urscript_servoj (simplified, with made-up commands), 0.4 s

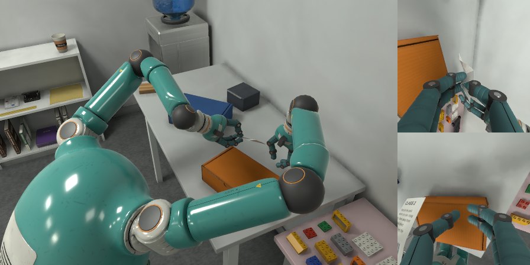R joints 147 76 -105 88 -55 80 -53, 566 -218 141, 0 24 -97, 0 -97 -24, 13, tips 0 -15 145, 12 15 147, -12 15 147. L joints 149 40 -85 118 -117 83 100, 508 -93 198, 77 -21 -60, 58 -16 80, 0, tips 0 6 145, 12 -3 145, -12 -5 146. Torso joints 303. Base. Camera -104 -638 855, 50 61 -62, 75 -66 -4
right: servoj([2.5602, 1.3322, -1.8254, 1.5412, -0.9584, 1.3982, -0.9279])
right: rq_move(229)
right: set_thumb([0.000, -0.015, 0.145])
right: set_index([0.012, 0.015, 0.147])
right: set_middle([-0.012, 0.015, 0.147])
left: servoj([2.6081, 0.6987, -1.4798, 2.0537, -2.0429, 1.4509, 1.7464])
left: rq_move(255)
left: set_thumb([0.000, 0.006, 0.145])
left: set_index([0.012, -0.003, 0.145])
left: set_middle([-0.012, -0.005, 0.146])
set_torso([0.303])
set_base([0.000, 0.000, 0.0000])

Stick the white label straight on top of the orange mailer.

right: servoj([2.5598, 1.3303, -1.8253, 1.5400, -0.9582, 1.3978, -0.9272])
right: set_thumb([0.000, -0.016, 0.145])
right: set_index([0.012, 0.015, 0.146])
right: set_middle([-0.012, 0.014, 0.147])
left: servoj([2.6550, 0.5211, -1.4353, 1.9948, -1.9930, 1.5457, 1.8491])
left: set_thumb([0.000, 0.002, 0.143])
left: set_index([0.012, 0.001, 0.143])
left: set_middle([-0.012, -0.003, 0.146])
